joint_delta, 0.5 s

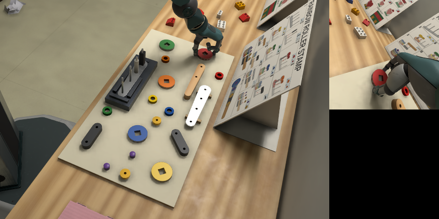R joints 3 93 60 -9 3, 708 -12 24, 0 3 -100, 100 -8 0, 35, tips 15 10 124, 15 77 125, 6 43 73. Torso joints 858. Base. Camera 289 -805 763, 22 59 -78, 97 -24 10

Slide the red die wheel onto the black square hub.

R497500498502454484t500512499i500489498m500500494 B500500500
